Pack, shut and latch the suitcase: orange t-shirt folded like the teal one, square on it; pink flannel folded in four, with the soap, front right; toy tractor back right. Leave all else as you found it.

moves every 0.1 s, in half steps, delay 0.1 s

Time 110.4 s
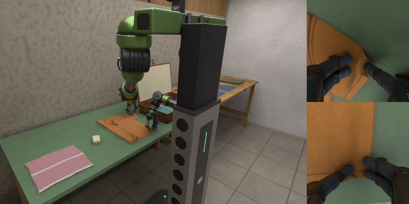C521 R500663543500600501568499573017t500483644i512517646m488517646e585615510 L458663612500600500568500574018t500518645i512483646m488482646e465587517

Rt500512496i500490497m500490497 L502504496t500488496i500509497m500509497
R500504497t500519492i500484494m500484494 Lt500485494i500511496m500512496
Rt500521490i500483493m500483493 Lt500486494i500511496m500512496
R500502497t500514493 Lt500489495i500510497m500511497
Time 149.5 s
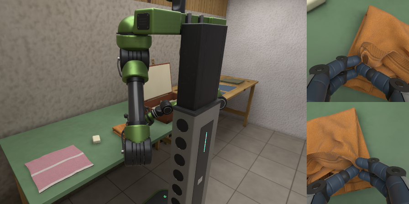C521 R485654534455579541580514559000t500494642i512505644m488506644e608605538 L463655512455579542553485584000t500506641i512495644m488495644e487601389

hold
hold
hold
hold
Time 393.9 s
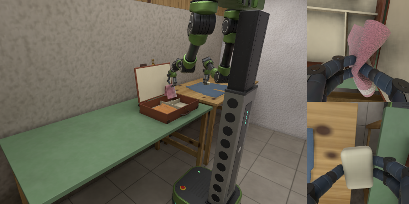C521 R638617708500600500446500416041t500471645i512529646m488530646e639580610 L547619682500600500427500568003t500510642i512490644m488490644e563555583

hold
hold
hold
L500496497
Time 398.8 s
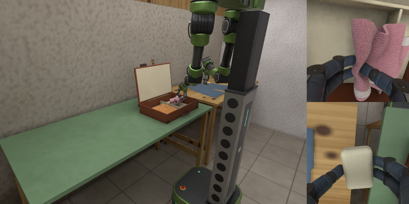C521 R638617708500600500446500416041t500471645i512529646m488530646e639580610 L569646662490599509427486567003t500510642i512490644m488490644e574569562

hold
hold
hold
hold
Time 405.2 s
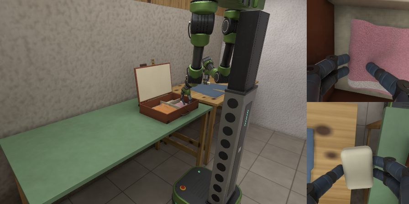C521 R638617708500600500446500416041t500471645i512529646m488529646e639580610 L580653650511599490427515567027t500522646i512479647m488479647e573570561

L500484497
L500484497
L499486496
L499486496501500501500t500501500i500499500m500499500
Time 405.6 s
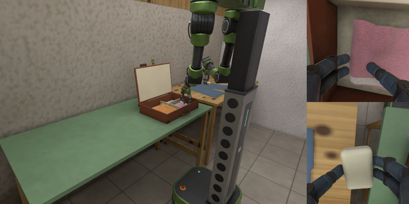C521 R638617708500600500446500416041t500471645i512529646m488529646e639580610 L580650649511599489427515567027t500523646i512479647m488479647e573570561

L500484497
L500484497
L500484497m500499500
L499484496
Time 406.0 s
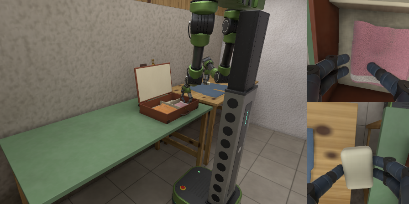C521 R638617708500600500446500416041t500471645i512529646m488529646e639580610 L580648649511599490427515567029t500524646i512478647m488478647e573571560

L497484497501500501500t500501500i500499500m500498500
L497484497
L497484497503500503500m500499500
L497484497
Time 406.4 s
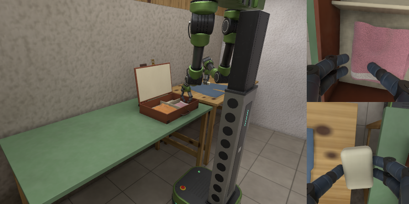C521 R638617708500600500446500416041t500471645i512529646m488529646e639580610 L580645649510599490427514567031t500524646i512477647m488477647e573571559

L497484497503500503500
L496486496503500503500t500501500i500498500m500499500
L496486496503500503500
L493486495503500503500
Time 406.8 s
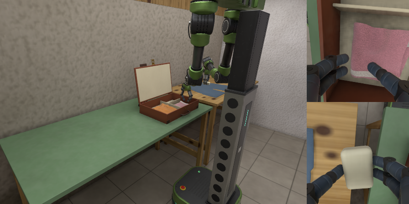C521 R638617708500600500446500416041t500471645i512529646m488529646e639580610 L579643649508599492427511567032t500525646i512476647m488476647e573572557

L494486497503500503500
L494486497503500503500
L494486497503500503500t500501500i500499500m500499500
L492486497503500503500
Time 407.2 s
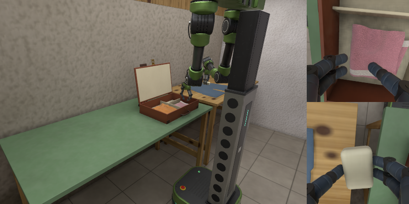C521 R638617708500600500446500416041t500471645i512529646m488529646e639580610 L578641649507600493426509567033t500526646i512475647m488476647e573573556

L492488497503500503500
L490488495503500503500
L492488497503500503500
L492488497503500503500t500501500i500499500m500498500
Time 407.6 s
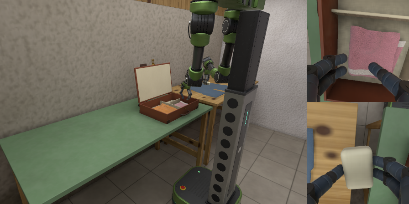C521 R638617708500600500446500416041t500471645i512529646m488529646e639580610 L577639649505600495426507567035t500526646i512474647m488475647e572573555

L492488497
L490488495503500503500
L489488497
L489490497503500503500
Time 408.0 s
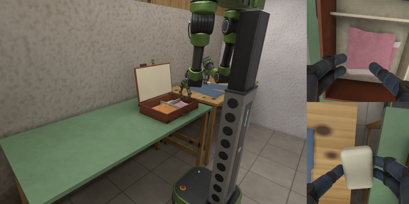C521 R638617708500600500446500416041t500471645i512529646m488529646e639580610 L575637649503600496426505567037t500527646i512474647m488473647e572574554

L489490497
L489490497503500503500t500501500i500499500
L489490497
L489490497503500503500
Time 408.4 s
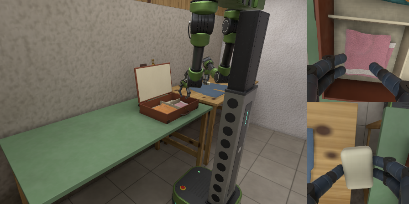C521 R638617708500600500446500416041t500471645i512529646m488529646e639580610 L573635649502600498426503567038t500528646i512473647m488473647e571574553

L489490497
L489490497503500503500
L490490495
L490492495
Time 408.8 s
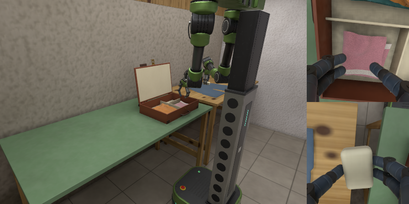C521 R638617708500600500446500416041t500471645i512529646m488529646e639580610 L571634649500600499426501567038t500528646i512473647m488473647e571575552

L493494495501500501500
hold
hold
hold
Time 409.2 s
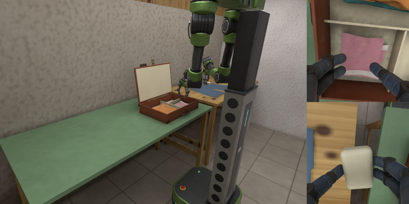C521 R638617708500600500446500416041t500471645i512529646m488529646e639580610 L570633649500600500426500567038t500528646i512473647m488473647e571575551

L496496493t500501500m500499500
L489494488i500499500
R499496496 L475490476500498500500
R497496494 L463488466t500502500i500498500m500498500
R492496491 L448484456501496499500
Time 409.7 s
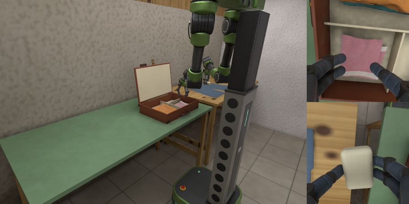C521 R638617708500600500446500416041t500471645i512529646m488529646e639580610 L568632646500600499426500567040t500529646i512472647m488472647e570576548

R489496488 L441482451
R485496487501502501500 L437482447500496500500
R484496485 L437482447t500501500i500499500m500499500
R481498482 L434482447500496500500
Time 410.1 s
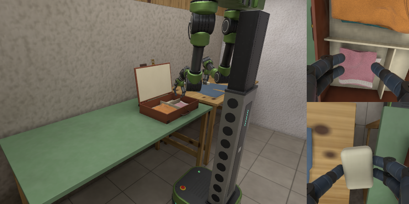C521 R636617707500600500446500416041t500471645i512529646m488529646e639580608 L557629638500600500425500566043t500531646i512471647m488471647e567578539

R478498479 L434482449500496500500t500502500i500498500m500498500
R475498476 L434484449500496500500
R475496476 L434484449
R473498476 L434486449501496501500
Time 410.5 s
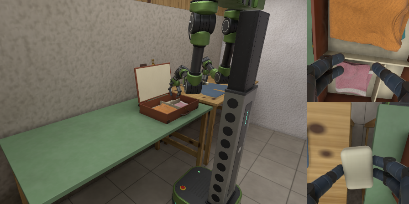C521 R632617704500600500445500416041t500471645i512529646m488529646e639581606 L546626630501600500423500564046t500532646i512469647m488469647e565580532

R471498475500502500500 L434486449501496501500t500501500i500498500m500498500
R469500472500504500500 L434488449500494500500
R463500469500504500500 L433486451500494500500t500502500
R455502463500504500500 L431488452499494501500
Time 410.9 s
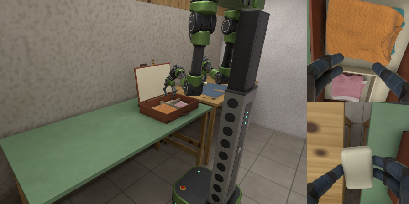C521 R627617700500600500444500417041t500471645i512529646m488529646e640581603 L534624621501600500421500562048t500533646i512468647m488468647e564581526

R448502456500504500500 L431488452499494501500t500502500i500498500m500498500
R441506448500504500500 L430488453499494501500
R437508444500506500500 L430490453500494500500t500502500i500498500m500498500
R431510441 L429488456501494501500
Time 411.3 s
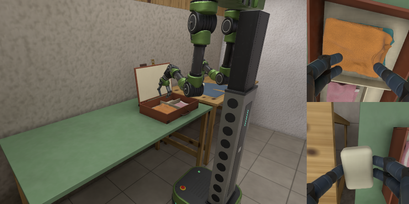C521 R618618692500600500442500418041t500471645i512529646m488529646e641581599 L522622614501600500419501559052t500535646i512466647m488466647e564581522

R430512439499504501500 L429490456501494501500t500502500i500498500m500498500
R427514439499504501500 L429490456500494500500
R427516439499506501500 L429490456500494500500t500502500i500498500m500498500
R427516439 L427492456499492501500
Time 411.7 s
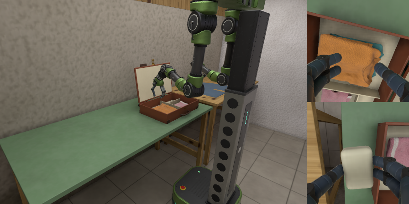C521 R605620682500600500440500420041t500471645i512529646m488529646e642581597 L510621606501600500417500556055t500537646i512465647m488465647e564581521

R431518441500504500500 L428494458t500502500i500498500m500498500
R436518445500504500500 L428494458499494501500
R440520450499506501500 L428496458500494500500t500502500i500498500m500498500
R446522457 L428496458501492501500
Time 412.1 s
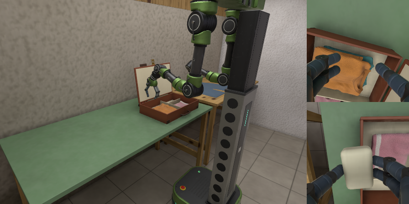C521 R593624672501600501438501422041t500471645i512529646m488529646e642581598 L497620599501600500415501553058t500538646i512463647m488463647e562581522

R451524461500504503500 L428498458501492501500i500498500m500498500
R456528464 L428498460500490503500
R457532466500504500500 L428500460499490501500t500501500i500498500
R460540469499504501500 L428498460499490501500m500499500
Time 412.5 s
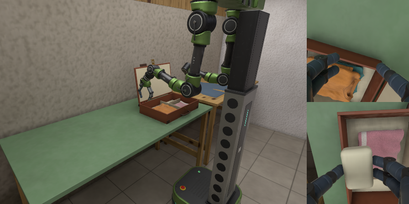C521 R584628666500600501436500423041t500471645i512529646m488529646e641581599 L484619592500600500412500548061t500539646i512462647m488461647e559581524

R462546470499504501500 L428498460500490500500t500502500i500498500m500498500
R463550472499504501500 L426498462500490500500
R466550472 L428498463500490500500
R470550476500504500500 L432498465499492501500
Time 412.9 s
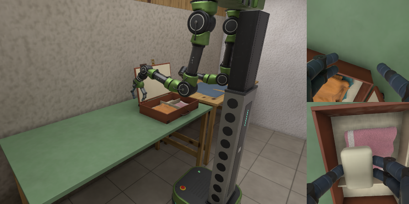C521 R577637661500600500434500425041t500471645i512529646m488529646e638581601 L471620586501600500410501543064t500541646i512460647m488460647e553580527

R477546481 L440498471500492503500
R482534487 L456498478
R489522491 L472500485500496500500
L486498491500498500500
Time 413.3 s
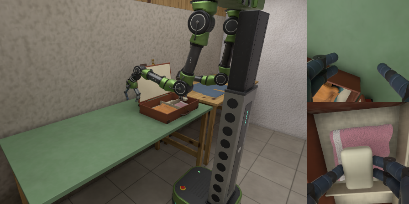C521 R573644658500600500433500426041t500471645i512529646m488529646e636581602 L461620581500600500408500539065t500541646i512460647m488460647e549579528

R500504497
hold
hold
hold
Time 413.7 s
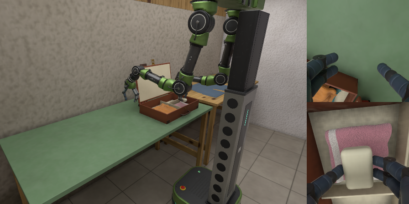C521 R572645657500600500433500426041t500471645i512529646m488529646e636581602 L459619580500600500408500538065t500541646i512460647m488460647e548579529

hold
hold
R504498502 L504500502
hold
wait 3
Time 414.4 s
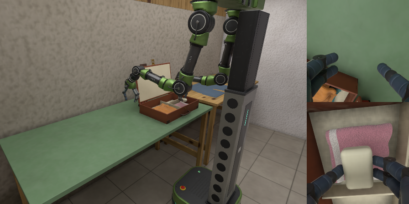C521 R573645657500600500433500426041t500471645i512529646m488529646e636581602 L460620581500600500408500538065t500541646i512460647m488460647e548579529

R500502500
R500508500
R499516501
R499524501
R499530501501502501500
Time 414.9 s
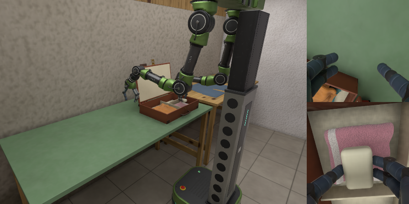C521 R572648658500600500433500426041t500471645i512529646m488529646e635581602 L460620581500600500408500538065t500541646i512460647m488460647e548579529

R499534501
R499534501
R499530501
R501524501
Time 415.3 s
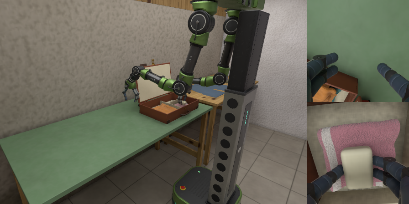C521 R572654658500600500432500427041t500471645i512529646m488529646e634581603 L460620581500600500408500538065t500541646i512460647m488460647e548579529

R503516500
hold
R501502499
hold
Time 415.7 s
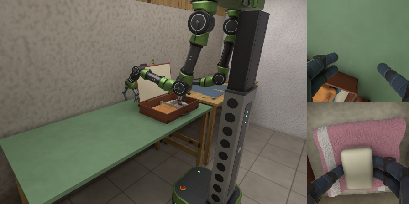C521 R572656658500600500432500427042t500471645i512530646m488530646e633581603 L460620581500600500408500538065t500541646i512460647m488460647e548579529

hold
Rt500509498i500494499m500492498
Rt500503500i500498500m500497500
Rt500499500i500501500m500501500
Rt500498500i500502500m500502500
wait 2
Rt500497500i500504500m500504500
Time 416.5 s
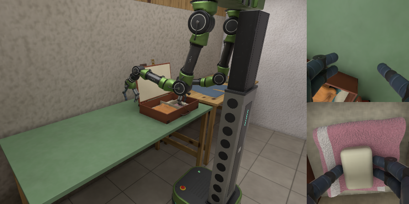C521 R572656658500600500432500427046t500469645i512531646m488531646e633581603 L460620581500600500408500538065t500541646i512460647m488460647e548579529

Rt500494500
hold
Rt500497500i500502500
Rt500496500i500504500m500504500
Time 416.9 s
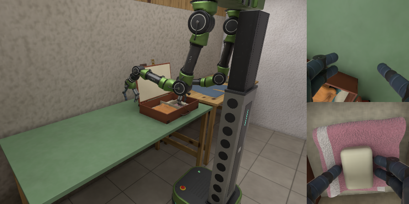C521 R572656658500600500432500427054t500463645i512535646m488535646e633581603 L460620581500600500408500538065t500541646i512460647m488460647e548579529

R501496499
R501492499
R501486499
R503482500t500499500i500502500m500502500
R503472500t500499500
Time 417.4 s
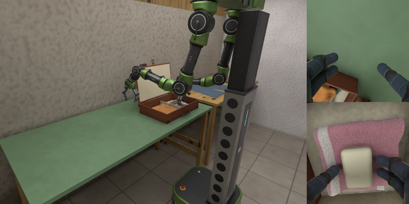C521 R572655658500600500432500427060t500461645i512538646m488538646e634581603 L460620581500600500408500538065t500541646i512460647m488460647e548579529

R501462499t500498500i500503500m500503500
R501452499i500502500
R501446499
R503442500499496499500
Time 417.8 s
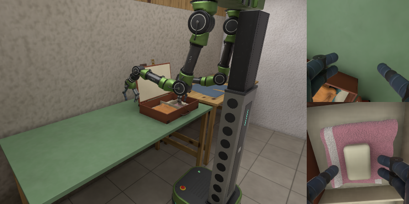C521 R572648658499600501432500427064t500459645i512540646m488541646e635581602 L460620581500600500408500538065t500541646i512460647m488460647e548579529

R506440497499490499500
R510440496499486499500
R516442494500484500500
R519446494500486500500
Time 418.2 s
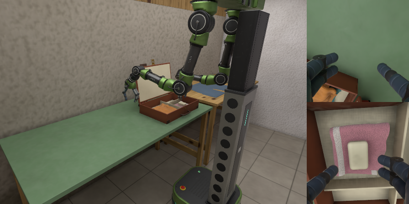C521 R573638658500600500436500423065t500459645i512540646m488541646e637581601 L460620581500600500408500538065t500541646i512460647m488460647e548579529

R519452494500486500500
R514464495
R510476496500494500500
R506488497
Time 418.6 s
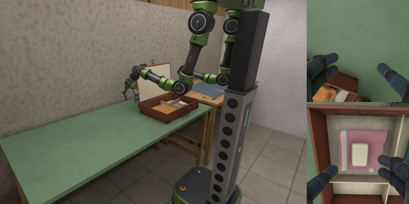C521 R575630657500600500442500418065t500459645i512540646m488541646e640581599 L460620581500600500408500538065t500541646i512460647m488460647e548579529

R504494499499498499500
hold
hold
hold
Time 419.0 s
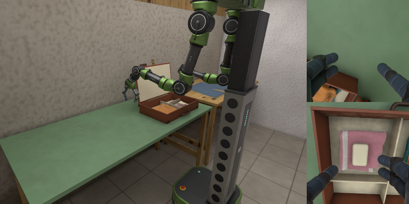C521 R576629657500600499443500418065t500459645i512540646m488541646e640581599 L460620581500600500408500538065t500541646i512460647m488460647e548579529

hold
B501506496
B502517490
B504530483
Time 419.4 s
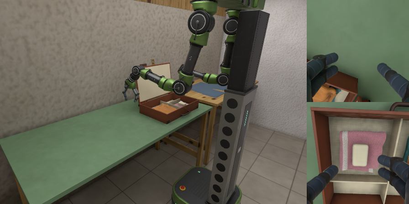C521 R576629656500600499442499418065t500459645i512540646m488541646e638581597 L459619582500600500408500540065t500541646i512460647m488460647e546579528

B506540476
B508549471
B508555467
B509559465
